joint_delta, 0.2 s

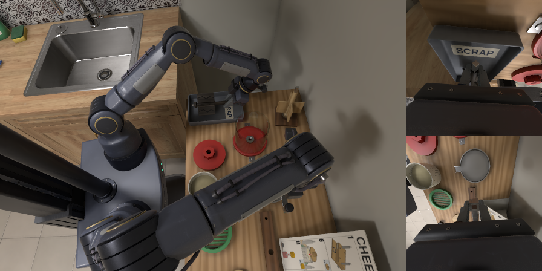R joints -13 33 1 71 -20 80 -63, 539 -166 258, 0 0 -100, 99 -17 0, 21. L joints 7 61 3 61 -28 94 -2, 495 277 49, -57 11 -82, -18 -98 -1, 16. Torso joints 504. Base. Camera 373 -289 886, -1 46 -89, 97 -20 -11

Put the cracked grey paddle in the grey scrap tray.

R500500500500500500500479 L503511498498499489501484 B500500500
